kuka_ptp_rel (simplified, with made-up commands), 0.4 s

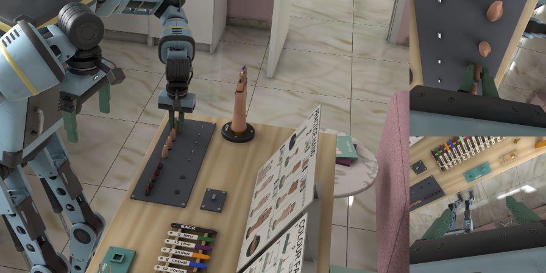R joints 125 59 -78 106 -70 115 -128, 401 -321 430, 0 0 -100, 0 -100 0, 110. L joints 66 68 -86 127 59 -74 -16, 304 301 22, -1 -1 -100, -98 -20 1, 17. Torso joints 488. Base. Camera 1004 -1190 1100, -31 77 -56, 92 39 3

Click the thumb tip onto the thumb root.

L: PTP_REL {A1 0.92, A2 0.73, A3 0.77, A4 1.14, A5 1.34, A6 -1.14, A7 -0.14}
L: GRIP(0.3)
